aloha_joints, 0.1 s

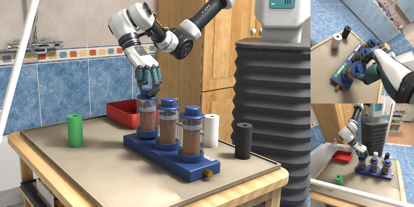R joints 30 32 86 65 -99 -57, 498 -341 995, -1 0 -100, 41 91 -1, 29, tips 15 24 124, 24 68 125, 5 69 125, -9 40 61, -21 40 56. Torso joints 447. Base. Camera 1510 112 1244, -89 -38 -25, -39 92 0
[0.519, 0.566, 1.507, 1.141, -1.732, -0.994, 0.31, 0.015, 0.024, 0.124, 0.024, 0.068, 0.125, 0.005, 0.069, 0.125, -0.009, 0.040, 0.061, -0.021, 0.040, 0.056, 0.447, 0.000, 0.000, 0.000]

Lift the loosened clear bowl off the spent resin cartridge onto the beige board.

[0.661, 0.502, 1.313, 1.128, -1.940, -1.332, 0.15, 0.018, 0.059, 0.110, 0.022, 0.050, 0.119, 0.006, 0.052, 0.118, -0.010, 0.040, 0.060, -0.020, 0.041, 0.054, 0.447, 0.000, 0.000, 0.000]
